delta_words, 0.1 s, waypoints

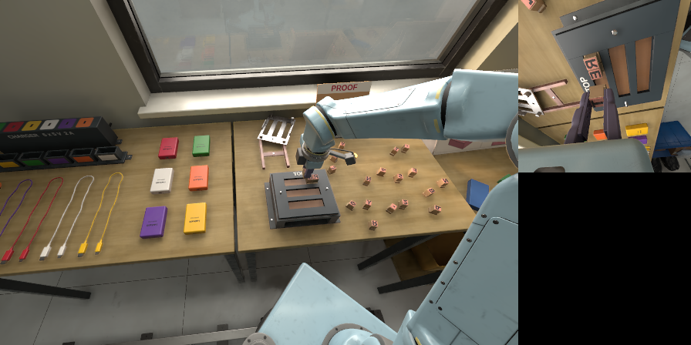R 141 504 348, -1 100 -1, 5 -1 -100, 18. Base. Camera 628, 0 82 57, 100 0 0

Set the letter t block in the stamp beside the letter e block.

R left 2 down 5 ccw 2 tipleft 1 close 5 B500500500
